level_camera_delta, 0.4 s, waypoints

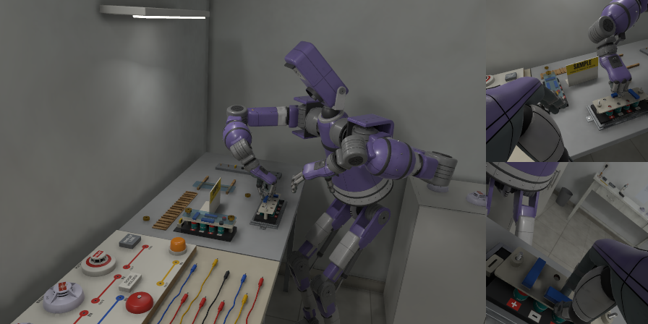R 129 688 1468, 2 100 0, 96 -2 -26, 3, tips 16 34 124, 16 58 126, 7 45 63, -10 43 56. L 258 520 1205, 11 91 41, 97 0 -25, 96, tips 15 12 123, 21 -106 124, 4 -106 125, -13 -107 122. Base. Camera 1582, 2 35 94, 100 -5 0

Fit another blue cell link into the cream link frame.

R500503500500500500497t501508498i501492498m500500500r500499500 L500500500 B500500500
